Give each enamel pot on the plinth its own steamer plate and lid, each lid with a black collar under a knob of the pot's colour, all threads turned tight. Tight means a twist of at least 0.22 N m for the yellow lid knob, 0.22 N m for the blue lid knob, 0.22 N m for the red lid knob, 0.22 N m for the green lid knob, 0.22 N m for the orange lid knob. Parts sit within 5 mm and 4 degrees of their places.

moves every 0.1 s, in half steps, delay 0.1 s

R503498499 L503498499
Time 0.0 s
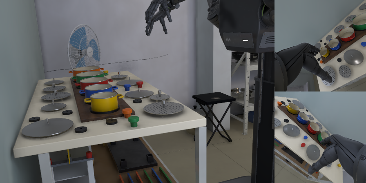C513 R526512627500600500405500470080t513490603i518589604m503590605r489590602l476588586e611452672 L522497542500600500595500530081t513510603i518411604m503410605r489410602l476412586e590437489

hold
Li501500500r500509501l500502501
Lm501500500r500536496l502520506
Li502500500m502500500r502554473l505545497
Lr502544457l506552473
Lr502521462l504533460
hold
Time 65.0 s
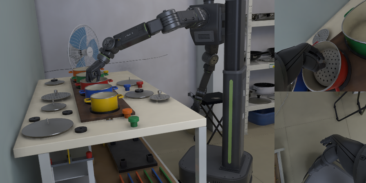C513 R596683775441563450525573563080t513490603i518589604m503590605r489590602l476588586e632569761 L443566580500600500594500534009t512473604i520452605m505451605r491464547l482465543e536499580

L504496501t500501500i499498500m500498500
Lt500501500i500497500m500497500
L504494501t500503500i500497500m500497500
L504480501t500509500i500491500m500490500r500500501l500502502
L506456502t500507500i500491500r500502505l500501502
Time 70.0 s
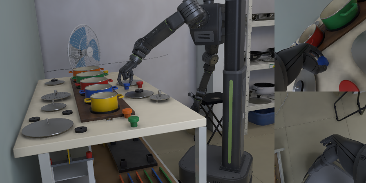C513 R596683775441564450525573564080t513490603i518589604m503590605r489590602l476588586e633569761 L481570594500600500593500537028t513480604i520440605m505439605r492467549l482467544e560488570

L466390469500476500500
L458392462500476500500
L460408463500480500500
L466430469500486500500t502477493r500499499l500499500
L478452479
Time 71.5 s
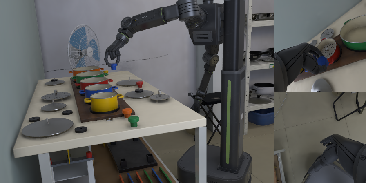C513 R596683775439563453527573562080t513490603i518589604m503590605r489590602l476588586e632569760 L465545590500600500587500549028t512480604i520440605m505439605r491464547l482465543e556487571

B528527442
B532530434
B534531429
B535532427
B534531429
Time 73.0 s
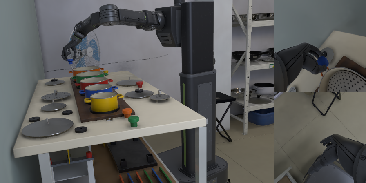C513 R598683774424563487553573542080t513490603i518589604m503590605r489590602l476588586e623569744 L396545672500600500600500503028t512480604i520440605m505439605r491464547l482465543e465487613

hold
hold
Li498513496m501511496
hold
hold
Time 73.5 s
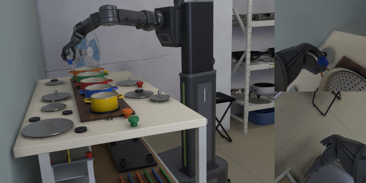C513 R598683774424564487554573542080t513490603i518589604m503590605r489590602l476588586e623569744 L395545672500600500600500503028t512480604i520440605m505440605r491464547l482465543e465487614

L494488498500490500500
L482480496500478500500t503476492i498512497
L468488493500468500500
L456506491499460502500
L451522489499456502500
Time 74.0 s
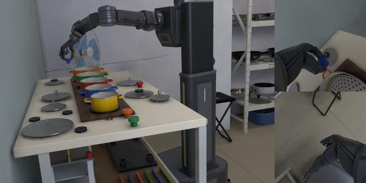C513 R598683774424564487554573542080t513490603i518589604m503590605r489590602l476588586e623569744 L391544671501600500599499515028t512481604i520441605m506440605r491464547l482465543e463488615

L449530488499456502500
L447532488500456500500
L447532488499456502500
L449532488499456502500
L453532490497456501500
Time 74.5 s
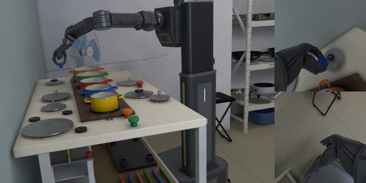C513 R598683774424564487554573542080t513490603i518589604m503590605r489590602l476588586e623569744 L379551669500600500588500548028t512480604i520440605m506440605r491464547l482465543e453493627

L455534490499456502500
L456536491499458502500
L465538490499466502500
L477536494499478502500
L489528496
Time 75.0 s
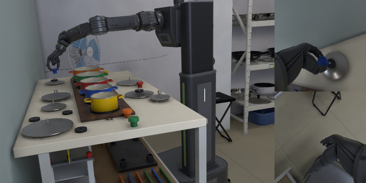C513 R597683774424564487554573542080t513490603i518589604m503590605r489590602l476588586e623569744 L370558667500600500573500569028t512480604i520440605m506440605r491464547l482465543e448498637

L496516499
L501506498
L503502499500500500500t504476492m499511497
hold
hold
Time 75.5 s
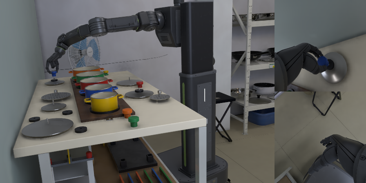C513 R598683774424564487554573542080t513490603i518589604m503590605r489590602l476588586e623569744 L369562667500600500570500571028t513480604i520440605m506440605r491464547l482465543e447500640

hold
hold
hold
L504496499
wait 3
L503502499
L501506496
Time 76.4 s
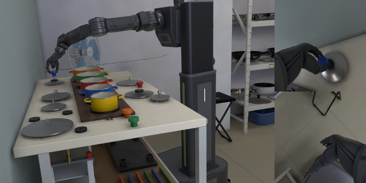C513 R598683774424564487554573542080t513490603i518589604m503590605r489590602l476588586e623569744 L369561667500600500570500571028t514480604i520440605m505440605r491464547l482465543e447500640

L501506496
hold
hold
Lt501476492
hold
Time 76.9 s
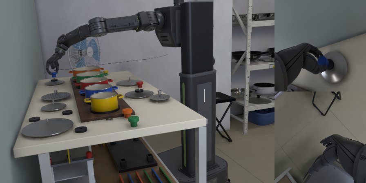C513 R598683774424564487554573542080t513490603i518589604m503590605r489590602l476588586e623569744 L369563666500600500570500571028t514480604i520440605m505440605r491464547l482465543e447500640

hold
L502500501
L502502501
L500504500
L500508500
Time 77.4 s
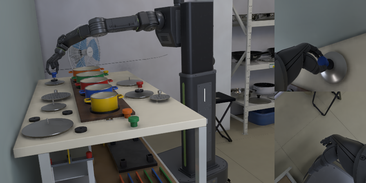C513 R598683774424564487554573542080t513490603i518589604m503590605r489590602l476588586e623569744 L369563666500600500570500571028t512480604i520440605m505439605r491464547l482465543e447501640

L502510501
L503510499
L503506499
Lt502477493
L503500499
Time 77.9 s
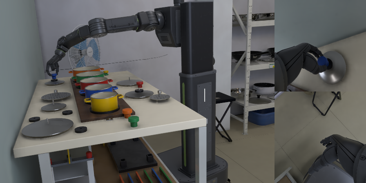C513 R598683774424564487554573542080t513490603i518589604m503590605r489590602l476588586e623569744 L369565666500600500570500571028t512480604i520440605m505439605r491464547l482465543e446501641

hold
hold
hold
L503500499500526500500
L503500499500554500500
L503502497500586500500
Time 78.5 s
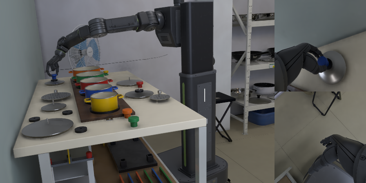C513 R598683774424564487554573542080t513490603i518589604m503590605r489590602l476588586e623569744 L369566667500600500573500569028t512480604i520440605m505440605r491464547l482465543e447501640

L503502499500606500500t502478493i499511497m500510496
L503504499500620500500
L503506499501624498500
L503508499502618501500t502477493i498512497m500511497
L503508499502610501500
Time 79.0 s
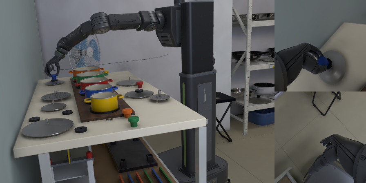C513 R598683774424563487554573542080t513490603i518589604m503590605r489590602l476588586e623569744 L369566666502600499600498494028t513480604i520440605m505439604r491464547l482465543e452494629

L501508498501602503500
L501508498501600503500
L500508500502600501500
L500506500502596501500
L500504500502588501500t501483495i499511498m500509498
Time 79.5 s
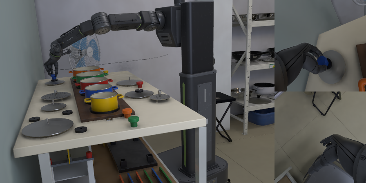C513 R598683774424563487553573542080t513490603i518589604m503590605r489590602l476588586e623569744 L369566666501600499571498429028t513480604i520439605m505439605r491464547l482465543e450498632

L502500501504564501500t500494499i500504500m500503500
L502496501t499500500i500499500m500499500
L502496501502494501500t499501500i500499500
L502498501500460500500t499501500i500498500m500498500
L503498499498426499500t500502500i500497500m500497500
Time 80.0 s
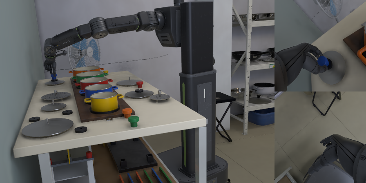C513 R597683774424564487554573542080t513490603i518589604m503590605r489590602l476588586e623569744 L369566666500600500548500412032t514482604i520438605m505438605r491464547l482465543e448500636

L502498501498406499500t500506500i499495500m500495500r500501501l500500501
L501494503499398502500t500506500i499495500l500500502e522472455
L501492504503398503500i500497500r500500504l500501503
L501492504502398505500i501500500m500500501r500501503l501502505
L499494502501394504500i500501500m500501500r500501506
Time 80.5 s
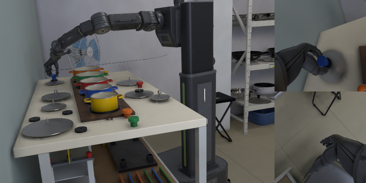C513 R598683774424564487554573542080t513490603i518589604m503590605r489590602l476588586e623569744 L369566666502600499588497453043t513488604i519432605m505433605r491465548l481465545e452495628

L498496499501390504500i500501500
L497494497500386506500r500500504
L498496495498386506500l500500501
L499496496499386504500t500498500i500502500m500501500l500500501
L501496496497396501500t500495500i500505500m500504500
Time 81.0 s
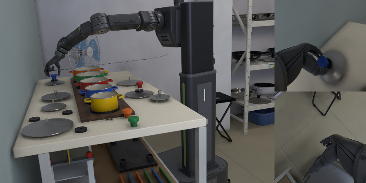C513 R598683774424564487554573542080t513490603i518589604m503590605r489590602l476588586e623569744 L369566666501600501596499529042t513488604i520433605m505434605r491466555l482467549e450496632

L504498499497410501500
L506498500498438499500t500495500i500505500m500504500
Lt500496500i500505500m500504500
L505498498t500496500i500505500m500504500
Lt500499500i500501500m500501500
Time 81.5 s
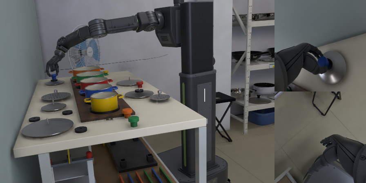C513 R597683774424564487554573542080t513490603i518589604m503590605r489590602l476588586e623569744 L369566666500600500565500576032t513483604i520439605m505438605r491466555l482467550e446502642

L503498497500498500500t501489498i499504499m500504499r500500499l501500499
L503498499t502479494i499509497m500508497r500500497l501500498
Lt502475492i499512497m500511496
Ll500500498
Lt502476493i498514497m500512496r500500498l500500498
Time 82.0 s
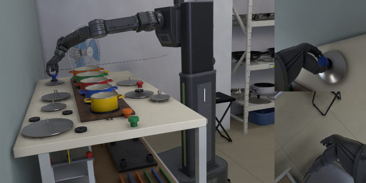C513 R598683774424564487554573542080t513490603i518589604m503590605r489590602l476588586e623569744 L369566666500600500564500577028t513481604i520440605m505440605r491466553l482467548e446503643

L503498499500506500500r500500498
L503500499500528500500r500500498l501499498
L503502499500556500500i498513496r500500498
L501504498500586500500t502477493i499512497m500511497r500500498l500499498
L501504498500608500500t501478494m500510497r500499498
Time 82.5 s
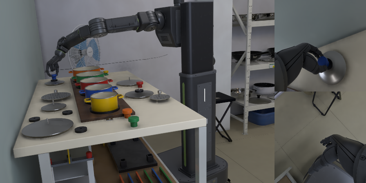C513 R598683774424563487554573542080t513490603i518589604m503590605r489590602l476588586e623569744 L369566666500600500582500558028t513481604i520441605m505441605r492466550l482466545e448500637

L500506500500620500500t501479494i499511497r500499498l500500498
L502508501500622500500i498510497m499509497l500499499
L502508501500616500500t501480494r500499499e516484467
L502510501500610500500t501480494r500499499e509498482
L500510500502604501500t502477493i499513497m500511497e501512496
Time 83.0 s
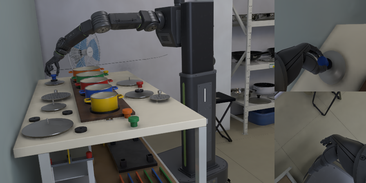C513 R598683774424563487553573542080t513490603i518589604m503590605r489590602l476588586e623569744 L369566666501600499599499486028t513481604i520440605m504440605r492465548l482465543e452494629

L500508500502600501500r500499499
L499508502502598501500t502476493i498514497m500512497
L499506502502594501500m500512496
L501504503502586501500t501483496i498510498m500509498
L501500503502562501500t500495499i500503499m500502499
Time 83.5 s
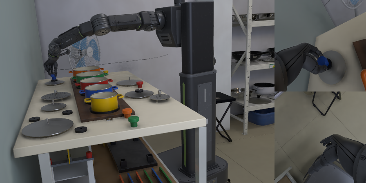C513 R598683774424563487554573542080t513490603i518589604m503590605r489590602l476588586e624569744 L369566666501600499567499426028t513481604i520440605m504440604r492464547l482465543e451498631

L502498501502532501500t500501500i501499500m500499500
L503498499500488500500i501498500m500498500
L503498499500450500500t499501500i501498500m500497500
L503498499500422500500t499501500i500497500m500497500
L502494501501408503500t500505500i500495500m500495500r500500501l500500501
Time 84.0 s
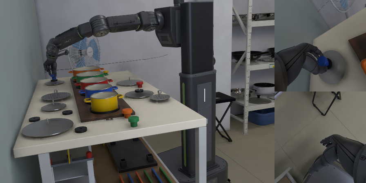C513 R597683774424564487554573542080t513490603i518589604m503590605r489590602l476588586e624569744 L369567665501600499565498424033t513483604i521438605m504438605r492464547l482465543e450499633

L501494503501404503500i499495500m501496501r500500503l500501503
L501494504503402503500i499497500r500501504l501502505
L501494504501398503500t500501500r500502506l500501503
L499494502501390504500l501502503
L497494497500380506500l500501502
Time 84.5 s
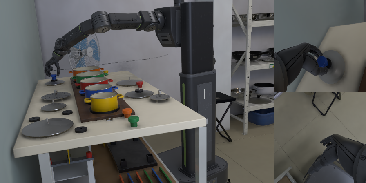C513 R598683774424564487554573542080t513490603i518589604m503590605r489590602l476588586e624569744 L369566666503600500599497483042t513488604i520433605m505433605r492465552l482466547e453494628

L498494495498374506500r500500502l500501502
L499496496498374506500t499496500i500503500m500504500r500500502
L503496497497386503500t499495500i500509500m500505500
L505496498497406501500i500505500m500505500
L507496498498438499500t500496500i500505500m500505500
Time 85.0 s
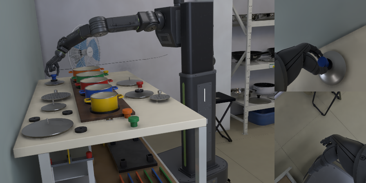C513 R597683774424564487554573542080t513490603i518589604m503590605r489590602l476588586e624569744 L368566666500600500578500563034t512484604i520438605m505437605r492466556l482467550e448500637

Lt500499500i500504500m500505500
Lt501491498i500505499m500504498r500500499
Lt502481495i499508498m500508497r500500497l501499498
Lt503474492i499510497m500510496
L502498501
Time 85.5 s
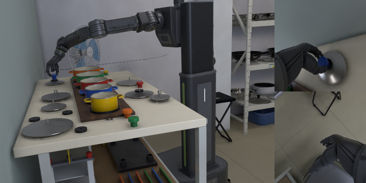C513 R598683774424564487554573542080t513490603i518589604m503590605r489590602l476588586e624569744 L369566666500600500564500577029t512482604i520441605m505440605r492466554l482467548e446503642

Lt502476493i498513497m500513496r500500498l500500498
L503500499500516500500r500500498
L501500498500542500500r500500498l500500498
L501502498502572501500
L501504498502598501500i499512497m499511496r500500498l500499498
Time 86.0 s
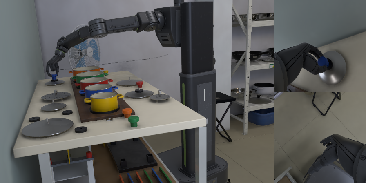C513 R598683774424563487554573542080t513490603i518589604m503590605r489590602l476588586e624569744 L369566666500600500577500563028t513482604i520442605m505441605r492466551l482466546e447501638

L500506500502614501500
L502508501500622500500t501477493i499511497r500500498l500499498
L502510501500620500500t501478494i499510497m500510497r500499498e520478460
Re494500500 L502510501500614500500e515492476
L502510501502606501500i498511497
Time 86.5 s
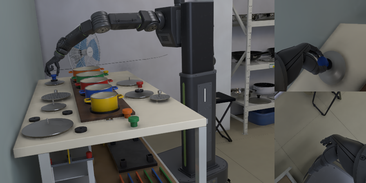C513 R598683774424563487553573542080t513490603i518589604m503590605r489590602l476588586e624569744 L369566666501600499600499494028t512481604i520442605m504440605r492465548l482465543e452494630

L500510500502602501500t503477493i498512497m500512496r499499499
L499510502502600501500t503476493
L499508502501596503500
L501506503501592503500t502477493
L501502503501574503500t501489498i499506499m501506499
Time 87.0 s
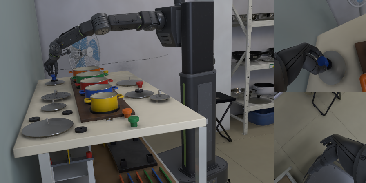C513 R598683774424563487553573542080t513490603i518589604m503590605r489590602l476588586e623569744 L369566666501600499571499430028t512481604i520441605m504440605r491464547l482465543e451497630

L501498503502550501500t499500500i500499500m500500501
L502498501502510501500t500501500m500499500
L503498499500468500500t499501500i500498500m500498500
L503500497500434500500t500501500i500498500m500497500
L503498499500414500500t500502500i500497500m500496500
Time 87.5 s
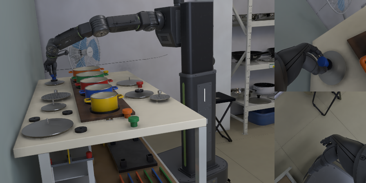C513 R597683774424564487554573542080t513490603i518589604m503590605r489590602l476588586e623569744 L369566666500600499561499420033t512484604i520439605m504438605r491464547l482465543e449499634

L502494501502406501500t500504500i500494500m500495500r500501503l500501503
L501492504501402503500i500495500
L499494504503400503500i500497500m501498500r501502504l501502503
L499494502502394505500r500501505l501501504
L499494497501384504500
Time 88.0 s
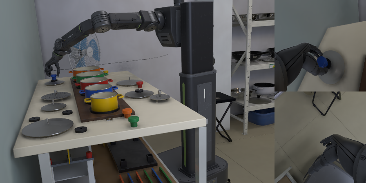C513 R598683774424564487554573542080t513490603i518589604m503590605r489590602l476588586e623569744 L369567666502600499597498476042t512488604i520433605m505433605r492466551l482467546e453494628

L497494497500378506500
L498496495498372506500t501499500r500500502l500500502
L499496496499380504500t501495500i500505500m500505500l500500501
L505496498497394501500
L506496500497422501500t500495500i500505500m500505500
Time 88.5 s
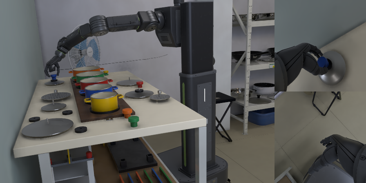C513 R597683774424564487554573542080t513490603i518589604m503590605r489590602l476588586e623569744 L369566665500600501582500557037t513486604i520436605m505436605r492466556l482467550e449499635

L506498500498454499500t500496500i500505500m500505500
Lt500496500i500504500m500502500
L504498499i500501500m500502499
Lt501486497i499505499m500506498r500500498l500500498
Lt502478494i499509498m499510497l501500498
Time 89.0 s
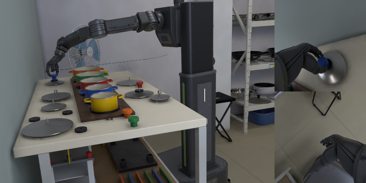C513 R598683774424564487554573542080t513490603i518589604m503590605r489590602l476588586e623569744 L369566665500600500564500577030t513482605i520440605m505439605r492466555l482467550e446503642

L503498499500506500500t502483495i499507498m499508497r500500497
L503500499500530500500t502483495i499509498m500511497l501499498
L501502498500558500500t501483496r500500498l501500498
L501504498500586500500m500510497r500500498l500500498
L503504499500606500500t500481495i499509498r500500498l500500498
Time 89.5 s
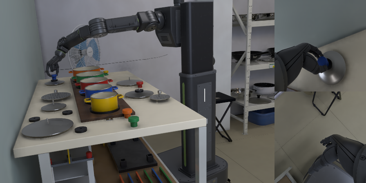C513 R598683774424563487554573542080t513490603i518589604m503590605r489590602l476588586e623569744 L369566665500600500578500563028t514481604i520441605m505440605r492467552l483467547e447501639

L503506499501618498500t500478494i499510498m500510497r500500498l500500498
L504508501501622498500t501476492i499511497m500512496r500500498e523470453
L504508501503616499500t501475492r500500498l500499498e518484468
L502510501502606501500i498512497r500499498
L502510501501600503500
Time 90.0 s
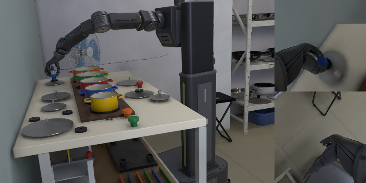C513 R598683774424563487553573542080t513490603i518589604m503590605r489590602l476588586e623569744 L369566666501600500598499479028t513480604i520441605m505439605r492466549l482466544e452494628

L502510501501596503500
L502508501502596501500
L502506501502592501500
L501504503502588501500t501480495i499510498m500511497r500499499l500499500
L502500501502566501500t500492498i500504499m500504499
